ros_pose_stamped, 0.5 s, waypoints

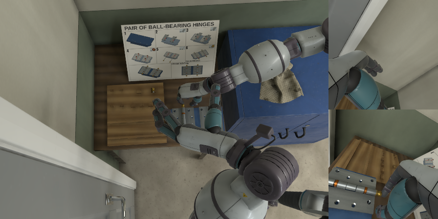R 628 -350 72, 2 12 -99, 100 8 3, 11, tips 21 35 153, 23 80 155, 9 54 93. L 617 -148 706, 43 -82 -37, -85 -51 14, 119, tips 21 14 152, 30 -130 154, 6 -130 154. Base. Camera 602 88 1385, 8 -27 -96, -96 -29 0
right_pose: {position: {x: 0.6279, y: -0.3504, z: 0.0715}, orientation: {x: -0.675, y: -0.735, z: -0.052, w: 0.031}}
right_gripper: {position: 0.0112}
right_thumb: {thumb_x: 0.0214, thumb_y: 0.0353, thumb_z: 0.1531}
right_index: {index_x: 0.0231, index_y: 0.0797, index_z: 0.1547}
right_middle: {middle_x: 0.0088, middle_y: 0.0542, middle_z: 0.0931}
left_pose: {position: {x: 0.6175, y: -0.1484, z: 0.7060}, orientation: {x: 0.739, y: -0.371, z: 0.456, w: 0.327}}
left_gripper: {position: 0.1190}
left_thumb: {thumb_x: 0.0215, thumb_y: 0.0135, thumb_z: 0.1519}
left_index: {index_x: 0.0299, index_y: -0.1296, index_z: 0.1536}
left_middle: {middle_x: 0.0058, middle_y: -0.1301, middle_z: 0.1545}
base: {forward: 0.0000, left: 0.0000, turn_left: 0.000}

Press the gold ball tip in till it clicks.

right_pose: {position: {x: 0.6264, y: -0.3415, z: 0.0706}, orientation: {x: -0.669, y: -0.740, z: -0.055, w: 0.035}}
right_gripper: {position: 0.0000}
right_thumb: {thumb_x: 0.0216, thumb_y: 0.0349, thumb_z: 0.1533}
right_index: {index_x: 0.0256, index_y: 0.0676, index_z: 0.1514}
right_middle: {middle_x: 0.0088, middle_y: 0.0542, middle_z: 0.0928}
left_pose: {position: {x: 0.6160, y: -0.1460, z: 0.7070}, orientation: {x: 0.738, y: -0.371, z: 0.458, w: 0.328}}
left_thumb: {thumb_x: 0.0213, thumb_y: 0.0135, thumb_z: 0.1519}
left_middle: {middle_x: 0.0057, middle_y: -0.1300, middle_z: 0.1545}
base: {forward: 0.0000, left: -0.0001, turn_left: 0.000}
